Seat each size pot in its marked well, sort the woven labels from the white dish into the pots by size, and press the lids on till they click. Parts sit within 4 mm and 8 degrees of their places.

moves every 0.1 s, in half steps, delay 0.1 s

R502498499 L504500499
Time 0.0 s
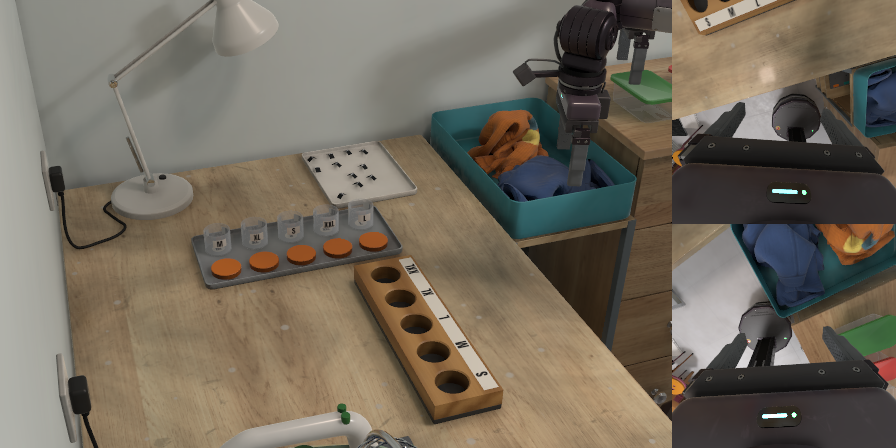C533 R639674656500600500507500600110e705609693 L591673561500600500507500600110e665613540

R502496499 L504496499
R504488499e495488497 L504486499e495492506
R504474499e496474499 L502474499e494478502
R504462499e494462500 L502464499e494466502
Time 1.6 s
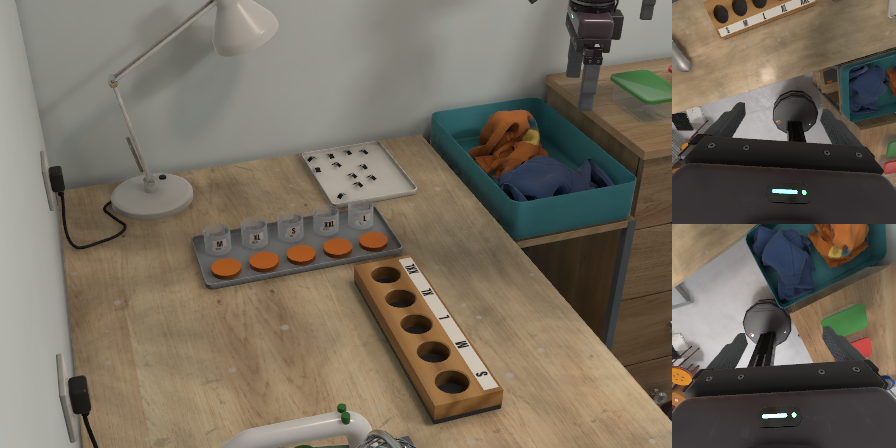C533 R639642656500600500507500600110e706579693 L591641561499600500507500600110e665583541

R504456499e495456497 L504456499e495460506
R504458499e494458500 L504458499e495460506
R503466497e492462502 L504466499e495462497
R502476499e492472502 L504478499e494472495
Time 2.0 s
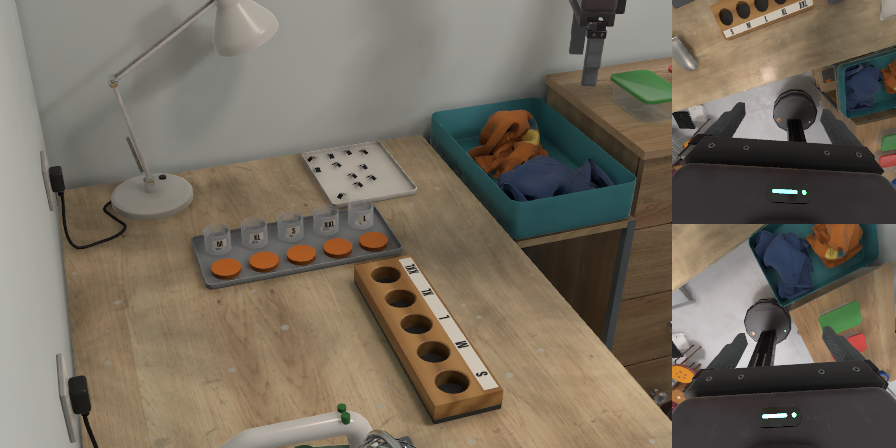C533 R639633656500600500507500600110e706569693 L591632561500600500506500600110e665573541

R502488499 Le494490500
hold
hold
hold
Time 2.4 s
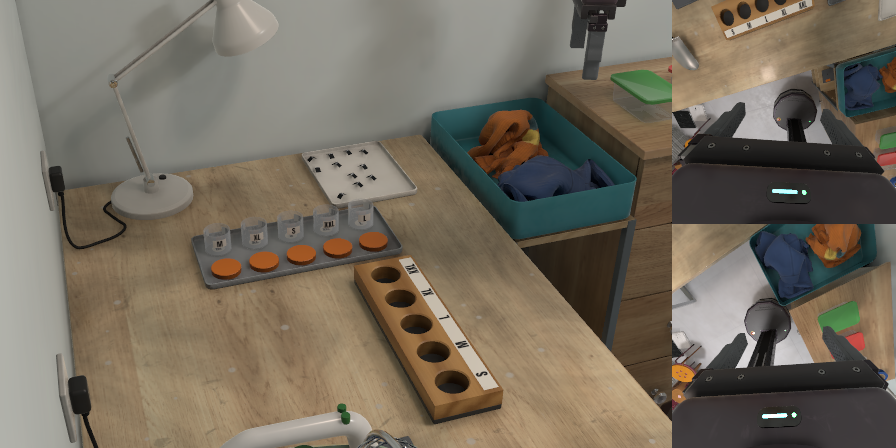C533 R639631656500600500507500600110e705565694 L591630561500600500507500600110e665569539

hold
B501500501
B506502506
B515504513
B523507521
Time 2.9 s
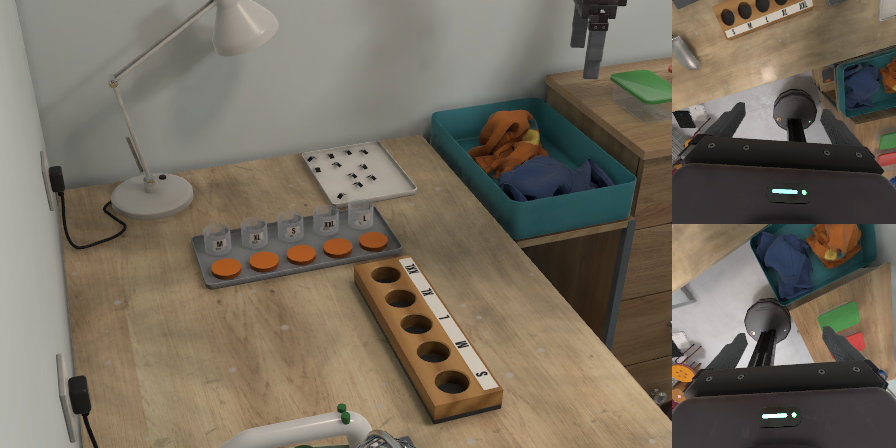C533 R638630656500600500506500600110e704565693 L591630560499600500506500600110e664569539

B531509528
B537511533
B541512538
L506496498 B544513541
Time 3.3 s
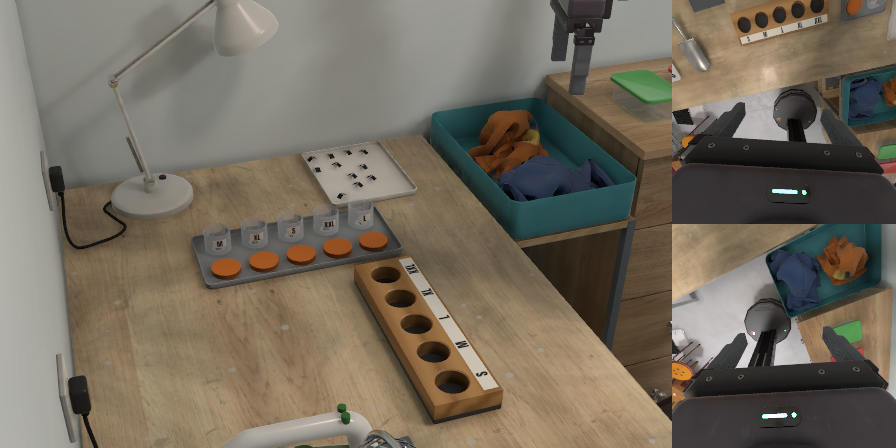C533 R620631645500600500498500600110e682565687 L580630546500600500498500600110e655570531

B546514542
B546514542
B544514541
B541513538
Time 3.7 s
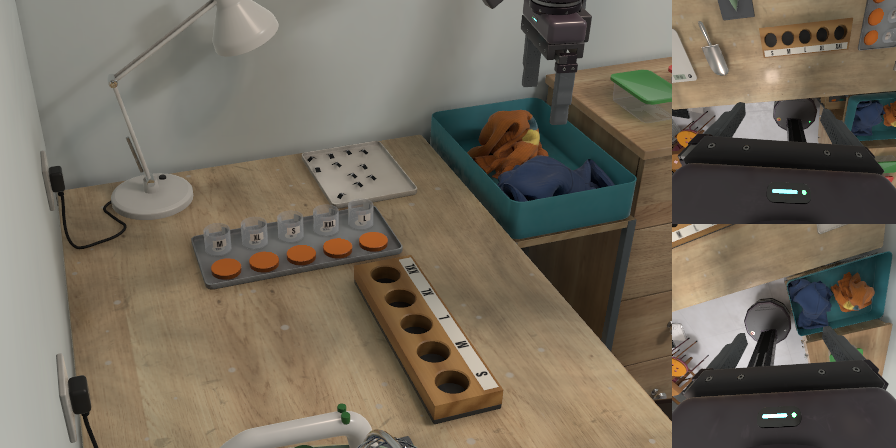C533 R595631625500600500485500599110e652565675 L568630522500600500485500599110e645569516

B536511534
B530509529
B524507522
B516505514
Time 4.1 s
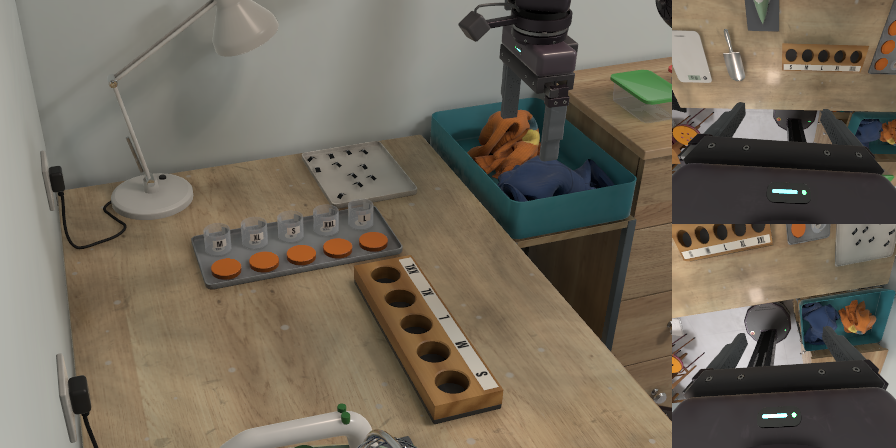C533 R576631605501600500475500597110e628565662 L560630499500600500475500597110e638569503

B508502507
B504500505
B509498509
B517496516
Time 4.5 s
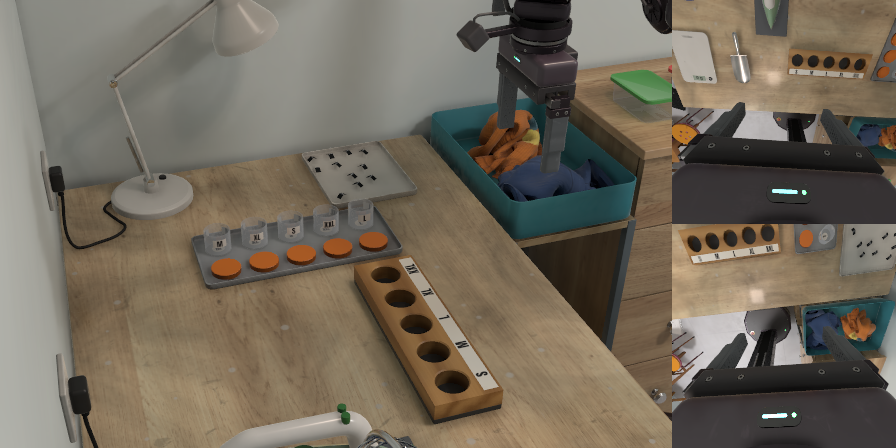C533 R571630599500600500472500596110e621565658 L559630493500600500472500596110e636569499

B526494524
B534493531
B540492536
B543492540
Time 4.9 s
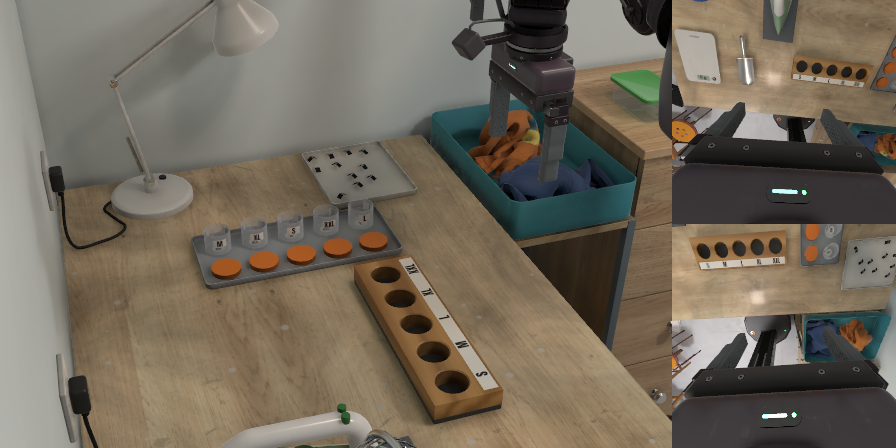C533 R560631592500600500465500594110e604565652 L554630485500600500465500594110e629570496

B545492542
B546491544
B546491543
B544492541
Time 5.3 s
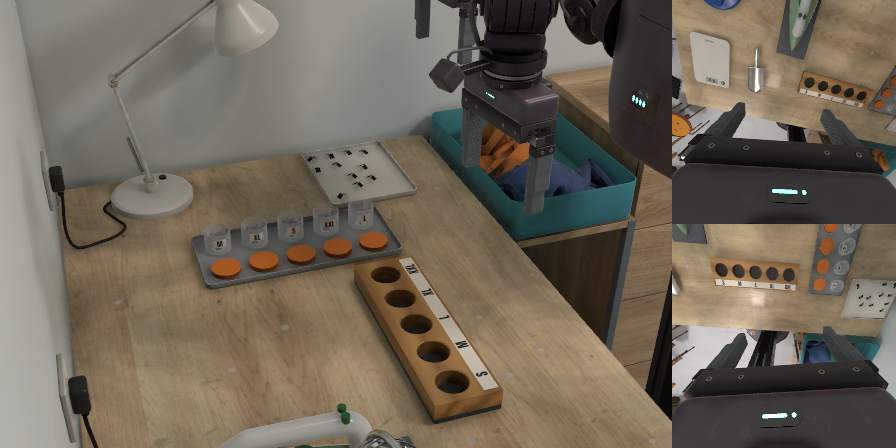C533 R538631574500600500454500589110e575565640 L547630467500600500454500589110e621569487

B540492538
B535493533
B529494527
B522496520
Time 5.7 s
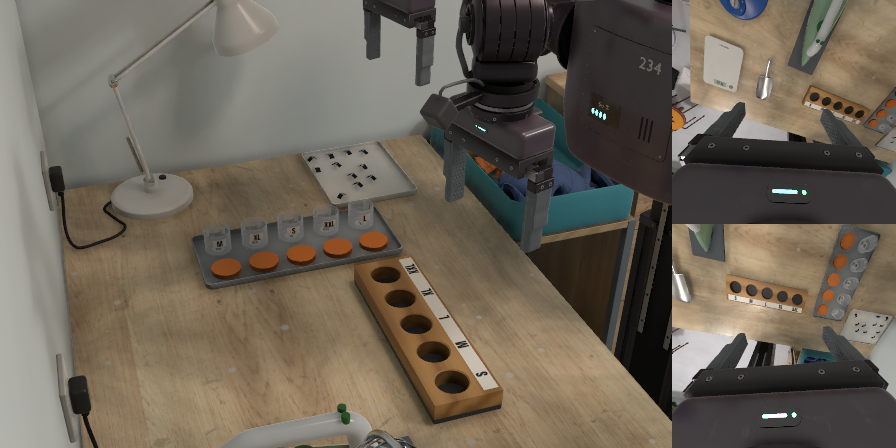C533 R521631554501600500443500582110e551565625 L541630450500600500443500582110e614569479

B513497513
B505499505
hold
hold
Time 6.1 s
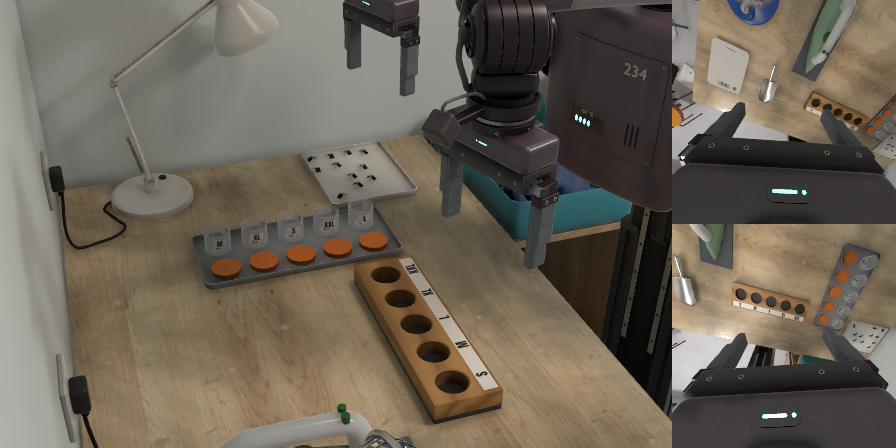C533 R516631547500600500440500580110e542565619 L541630443500600500440500580110e612569476

hold
hold
hold
hold
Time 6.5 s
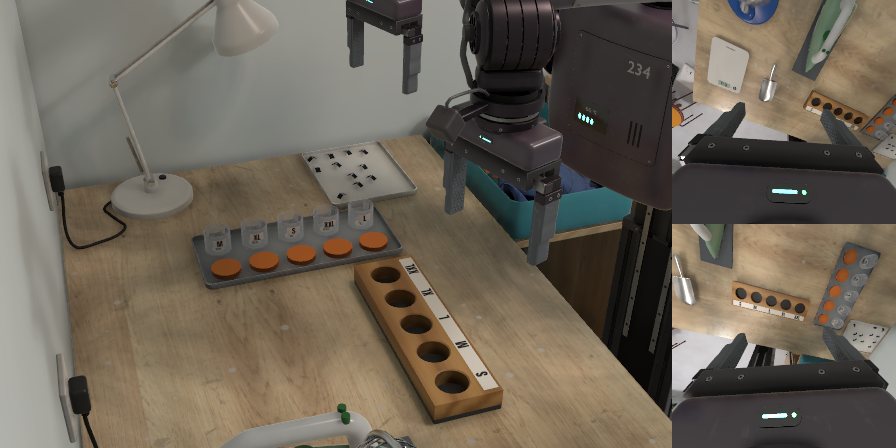C533 R516630548500600500440500580110e542565619 L541630444500600500440500580110e611569476

hold
hold
R500514515500500500460e501504508
R493534530500500500460e503508524
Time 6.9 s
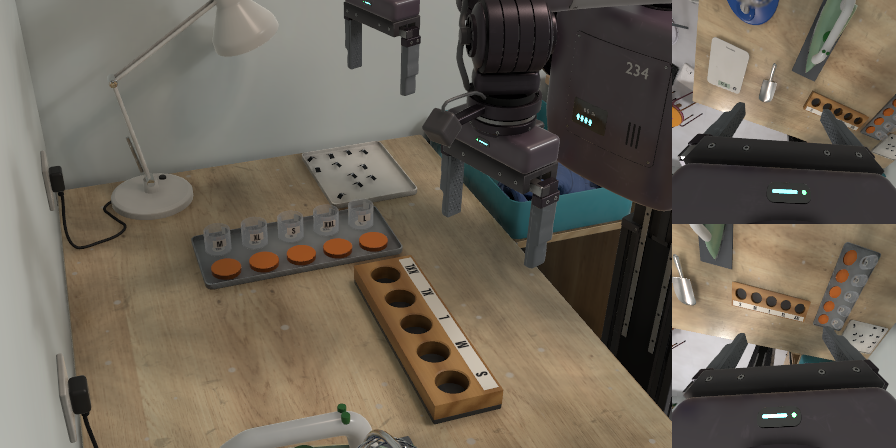C533 R516631548500600500440500580110e542565619 L541630444500600500440500580110e611569476

R488554548498500501460e506512540
R484568562e497524551
R484576568
R482580571501500502468e488538550
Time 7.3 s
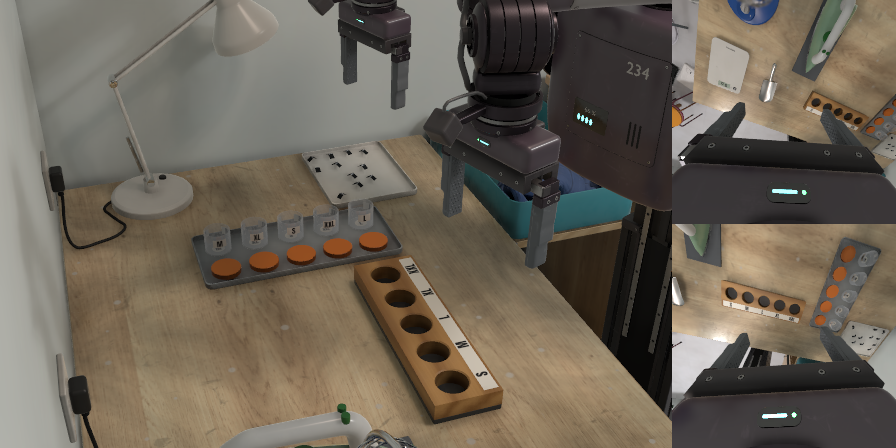C533 R513642557500600500440500580096e543569629 L541630444500600500440500580110e611569476

R482580571e499532544
R484578568e498534540
R484576568e503526535
R484578570e504526532
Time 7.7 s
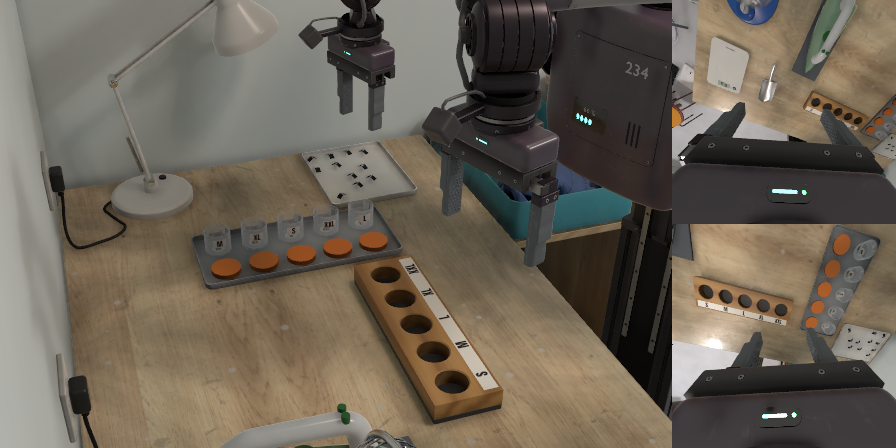C533 R509660572500600500440500580064e542578640 L541630444500600500440500580110e611569476

R484578570e498536534
R482578571e496540533
R482578571e498534528
R484578570e500528521
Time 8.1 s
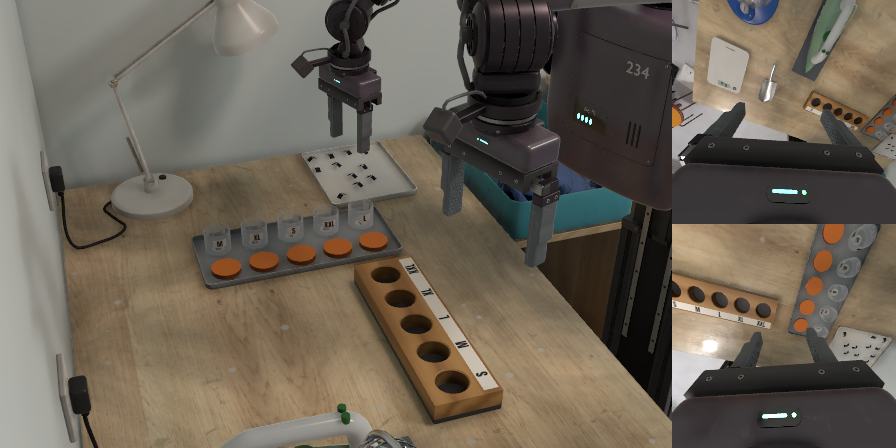C533 R504678587500600499440500580064e543586649 L541630444500600500440500580110e611569476

R484578570e500522515
R482578571e496518508
R483578572e493516504
R485578572
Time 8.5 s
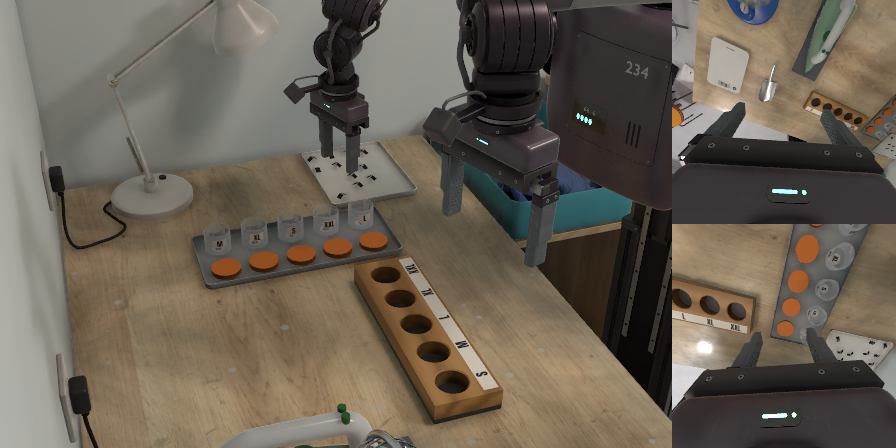C533 R500695603500600499440500580064e543591653 L541630444500600500440500580110e611569476

R484578570
R483576566
R486564557
R491550545500500500500
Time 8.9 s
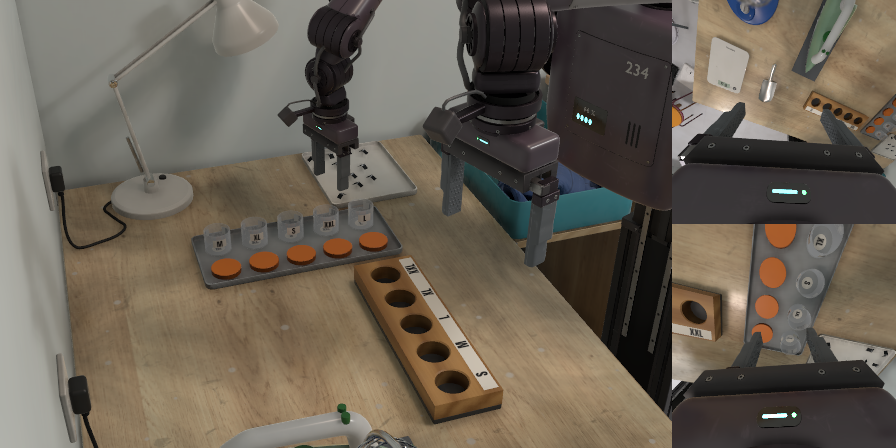C533 R495713618500600500440500580064e541595654 L541630444500600500440500580110e611569476

R494530529
R498516515
R501506508
hold
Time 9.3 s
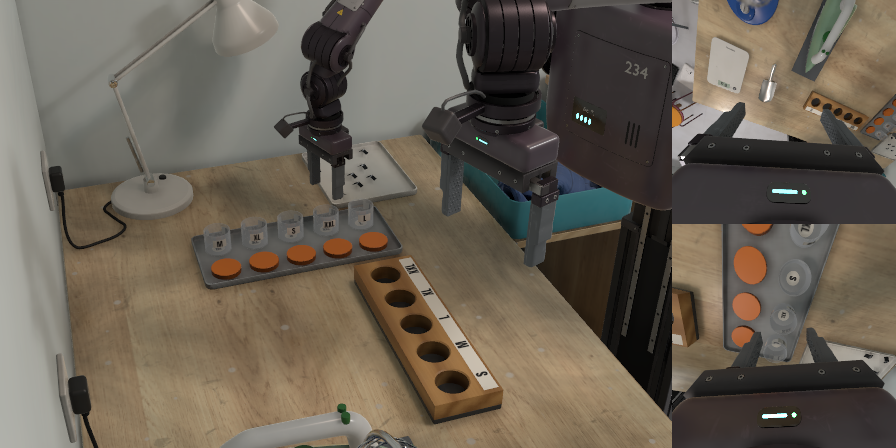C533 R494721625500600499440501580064e539599655 L541630444500600500440500580110e611569476

hold
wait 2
R504496499
R506494498
hold
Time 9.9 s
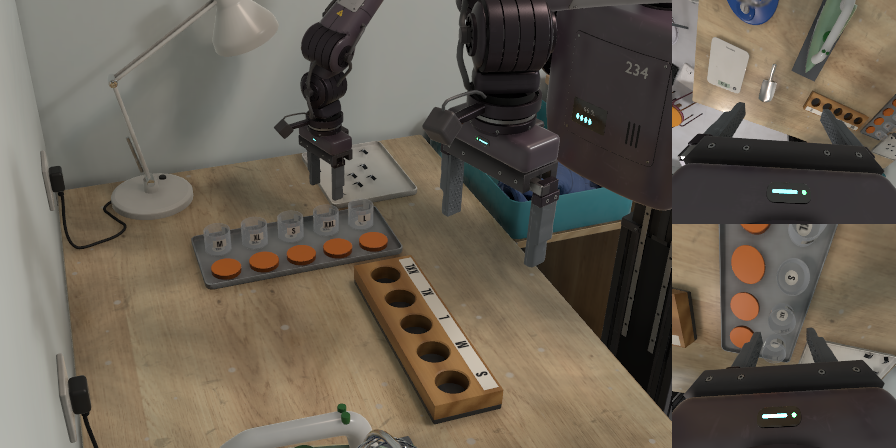C533 R493722625500600500440500580064e539599655 L541630444500600500440500580110e611569476

R504498499
hold
hold
R501510496
R501524491
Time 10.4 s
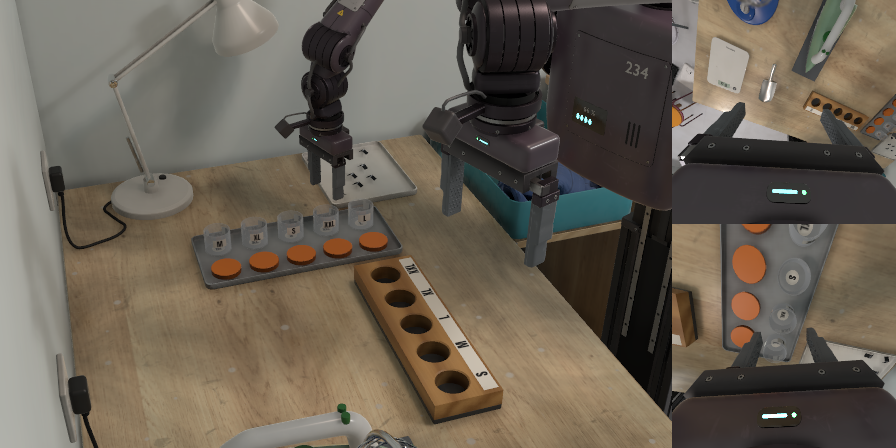C533 R494722625500600500440500580064e539598655 L541630444500600500440500580110e611569476

R502532493
R501536497
R503536501
R504532501
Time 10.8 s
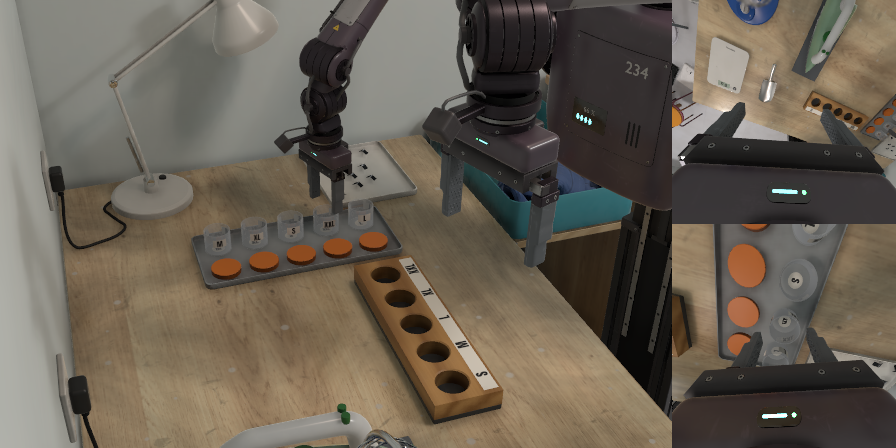C533 R493729624500600500440500580064e536604655 L541630444500600500440500580110e611569476

R504524501
R504514501
R504506499
hold
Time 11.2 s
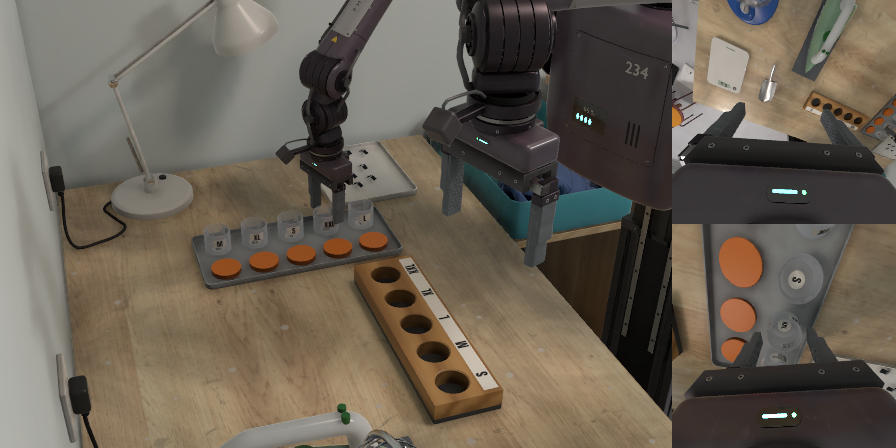C533 R494734624500600500440500580064e534609656 L541630444500600500440500580110e611569476

hold
R502496499500500500482
hold
R503498501
hold
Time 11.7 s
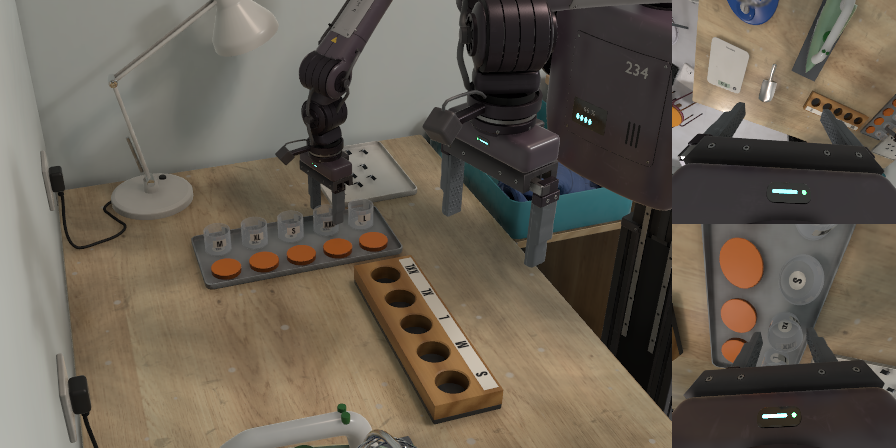C533 R494734624500600500440500580064e534609656 L541630444500600500440500580110e611569476

hold
R502498499501500502494
hold
hold
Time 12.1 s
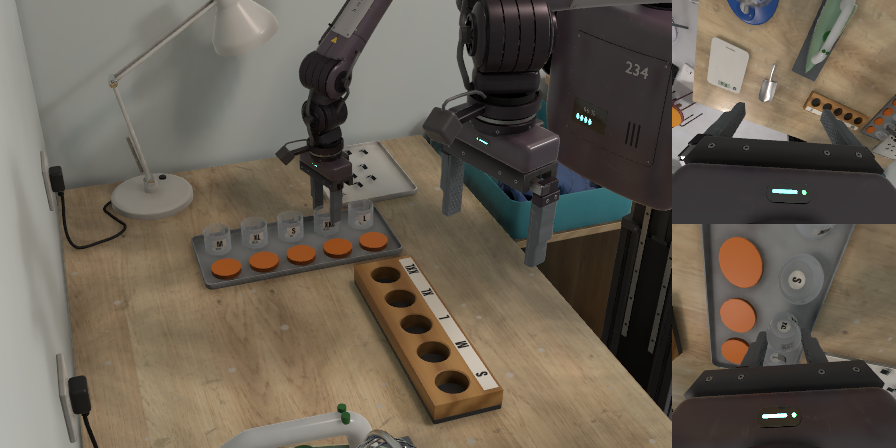C533 R494734624500600500440500580048e534609656 L541630444500600500440500580110e611569476

R502498499500500500507
hold
hold
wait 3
R504478501
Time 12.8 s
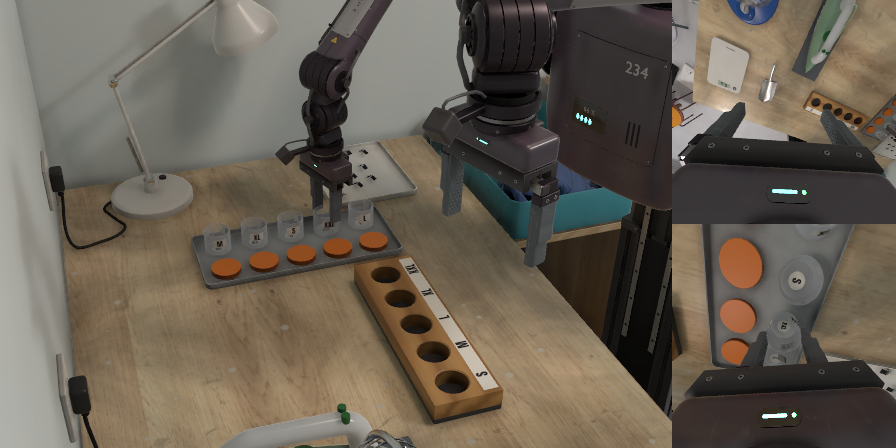C533 R493734624500600500440500580048e534609656 L541630444500600500440500580110e611569476

R504458501
R504440499
R505430496
R513438481
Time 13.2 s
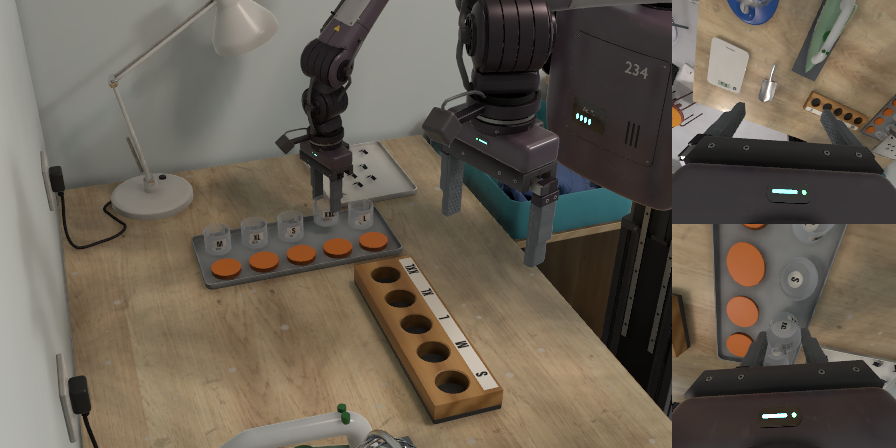C533 R494727624500600500440500580048e537603655 L541630444500600500440500580110e611569476

R523458461e506480494
R537478438500498500500
R546492420500494500500
R551498410500492500500
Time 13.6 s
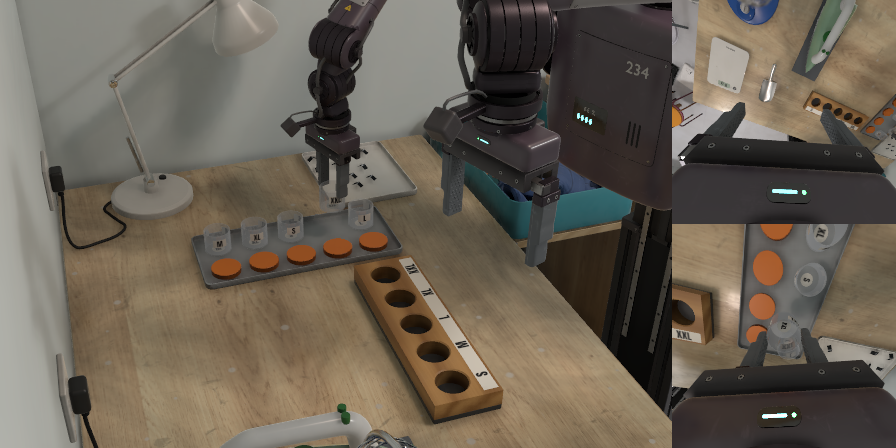C533 R498717616499600500440500580048e539597654 L541630444500600500440500580110e611569476

R551498410500490500500
R554498412500488500500 L504500501
R551500417499488498500
R536500440500492500500
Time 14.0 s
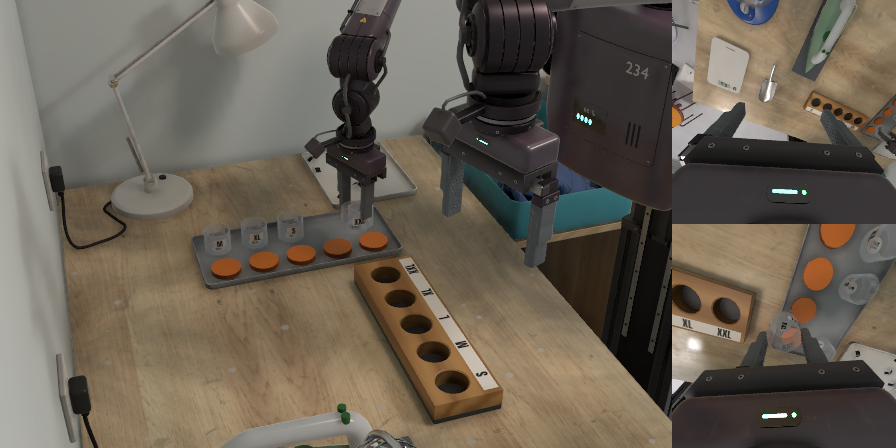C533 R509717596499600500434500575048e533609655 L541630444500600500440500580110e611569476

R518498471
R512498486500498500500
R512498486
R512498484500498500500
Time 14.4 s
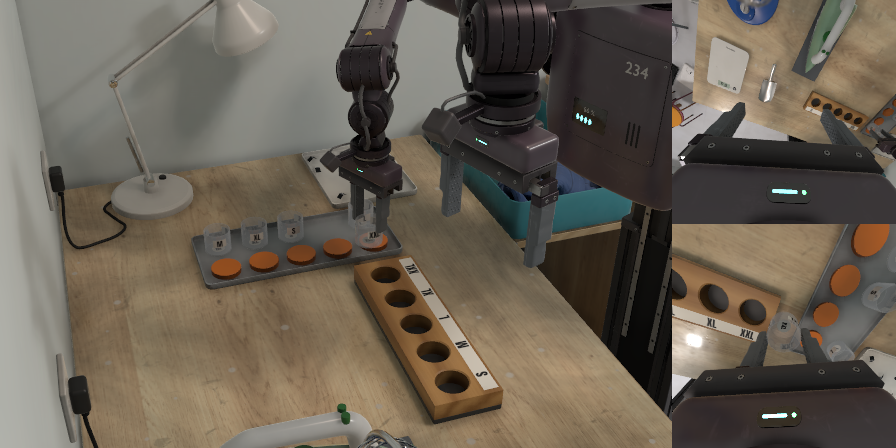C533 R514717587500600500431500572048e530625655 L541630444500600500440500580110e611569476

R514500483e493552492
R514500483500498500500e490534488
R511498482e485516486
R511498482500498500500e483508485
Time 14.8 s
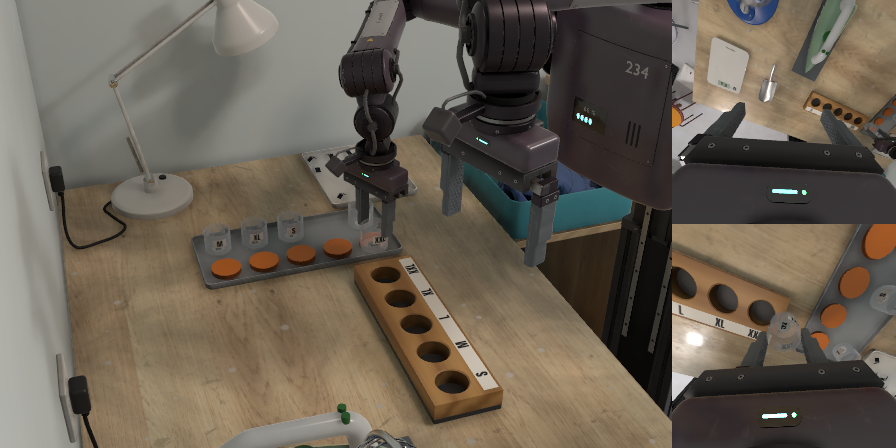C533 R516717584500600500430500571048e528634654 L541630444500600500440500580110e611569476

R512498484500496500500e483502485
R517500476500496500500e476504478
R521504466500496500500e469508468
R519506467500496500500e471510467
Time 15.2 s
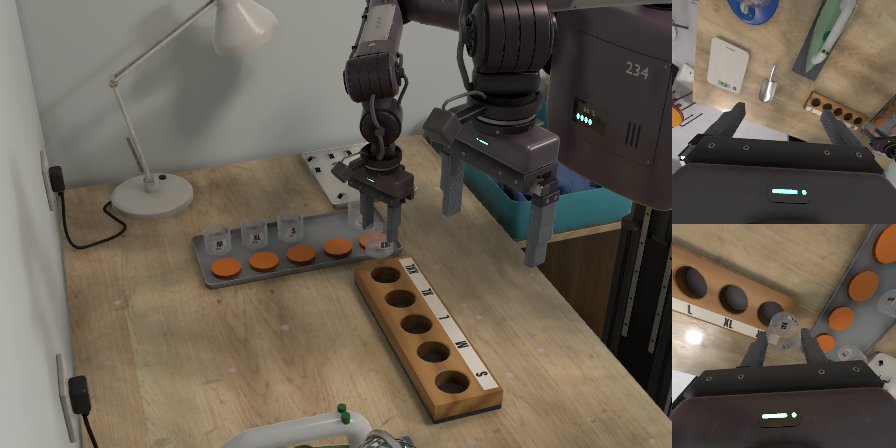C533 R519717579500600500428500570048e525634650 L541630444500600500440500580110e611569476

R514510479
R510510491
hold
hold
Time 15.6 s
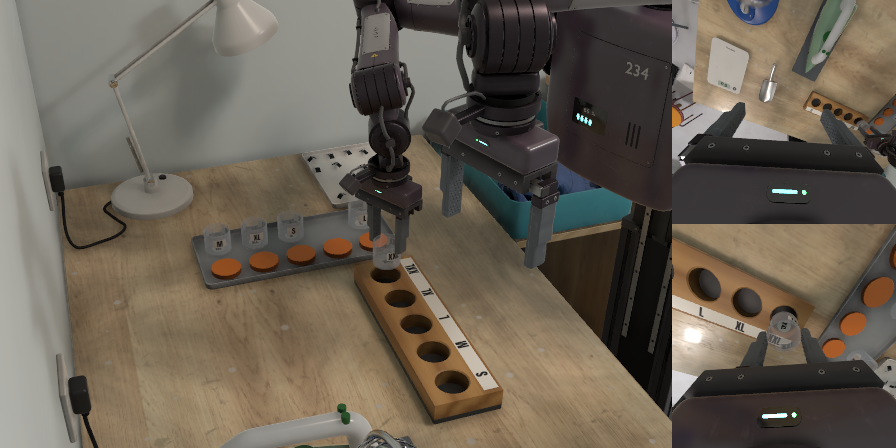C533 R521720574500600500427500568048e521636645 L541630444500600500440500580110e611569476

hold
hold
R504500499501500502500
hold
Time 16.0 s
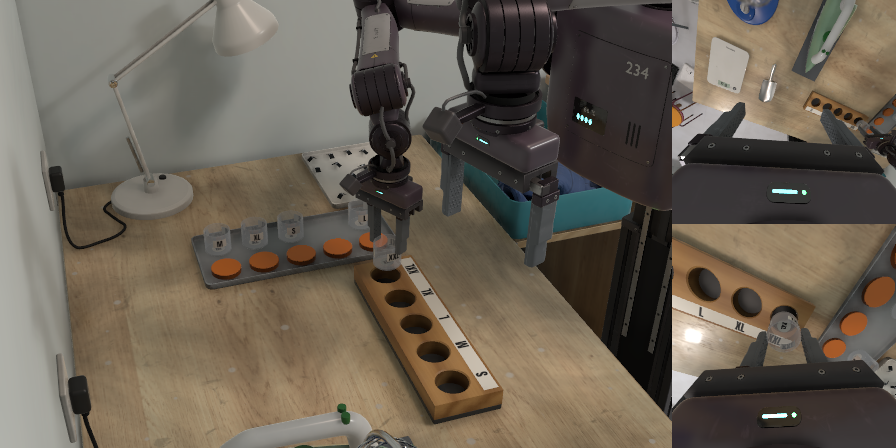C533 R521720574500600500427500569048e521636645 L541630444500600500440500580110e611569476

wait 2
R502498499
R502500499
R500510500
R500522500
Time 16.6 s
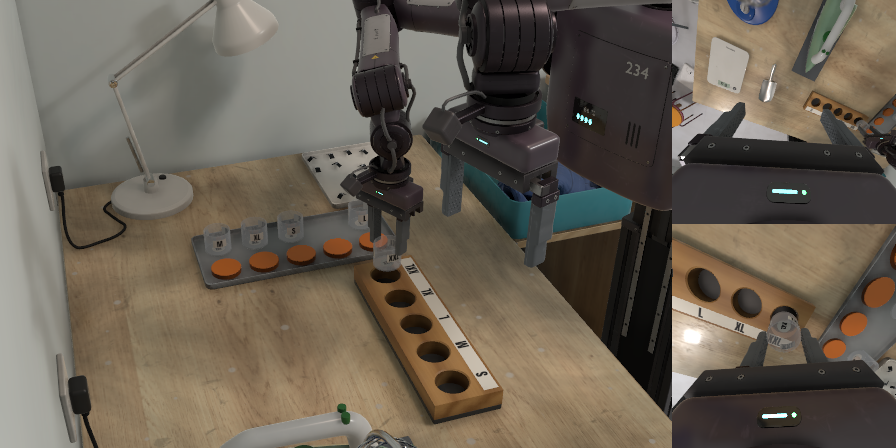C533 R521720574500600500427500568048e520637645 L541630444500600500440500580110e611569476

R500530500
R502532499
R502532499
R502534499
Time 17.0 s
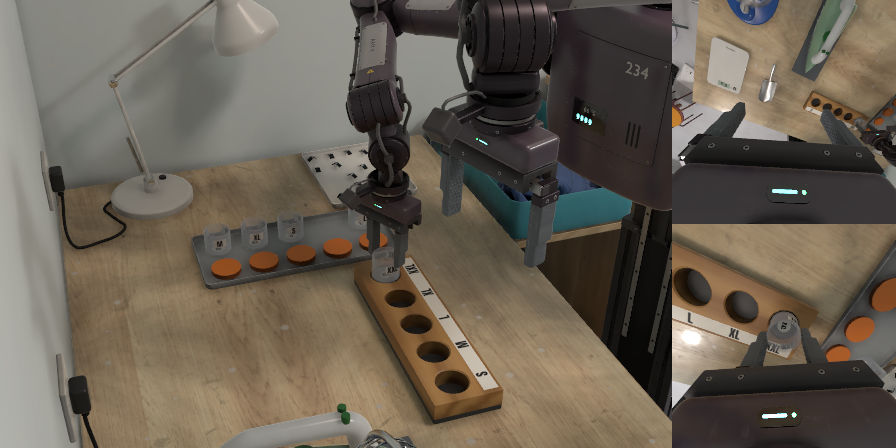C533 R521727574500600500427500569048e520638644 L541630444500600500440500580110e611569476

R502526499
R504516501
hold
R502500499
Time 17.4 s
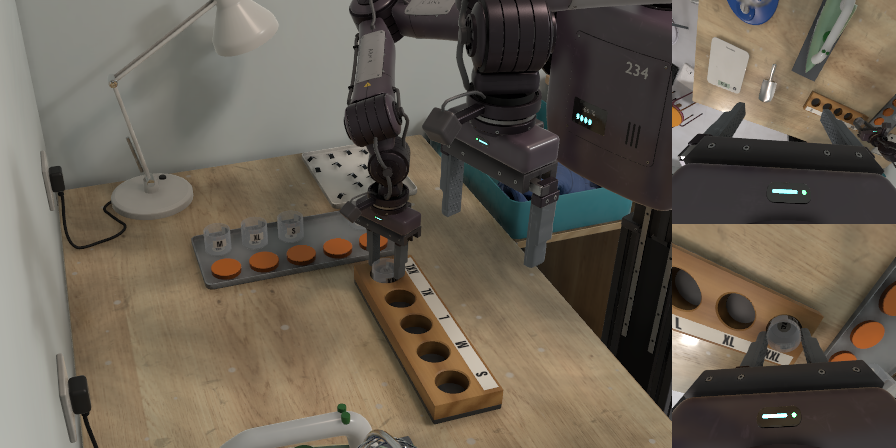C533 R521732574500600500427500568048e520640644 L541630444500600500440500580110e611569476

hold
hold
R503498501500500500516
hold
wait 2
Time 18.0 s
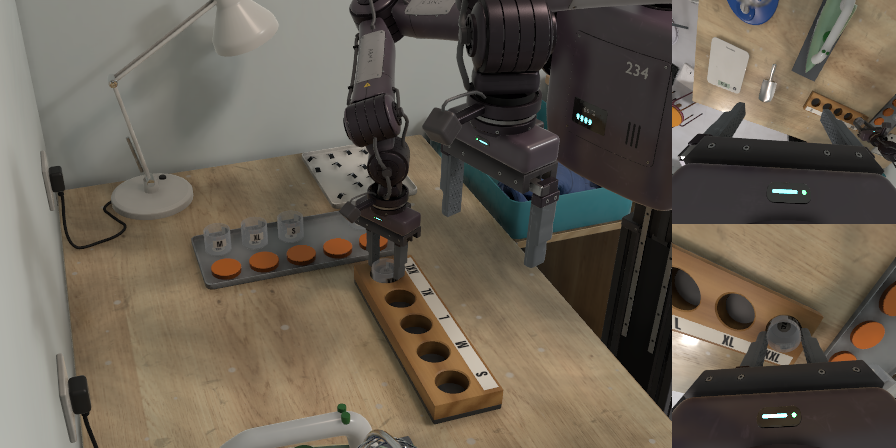C533 R521732574500600500427500568050e520640644 L541630444500600500440500580110e611569476

hold
hold
R502496499
R502480499
R501464502
